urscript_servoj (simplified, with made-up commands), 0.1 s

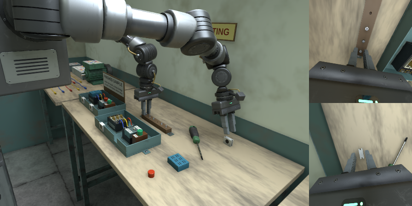R joints 86 16 -124 43 -74 6 37, 641 -384 885, -3 -34 -94, -99 10 0, 28. L joints 87 -7 -122 71 -60 7 77, 528 0 857, 0 1 -100, -100 6 0, 18. Torso joints 804. Camera -48 -738 1272, 60 71 -36, 77 -64 2
right: servoj([1.4933, 0.2725, -2.1628, 0.7519, -1.2950, 0.0984, 0.6492])
right: rq_move(191)
left: servoj([1.5239, -0.1242, -2.1222, 1.2358, -1.0421, 0.1270, 1.3443])
left: rq_move(213)
set_torso([0.804])

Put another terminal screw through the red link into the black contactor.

left: rq_move(255)
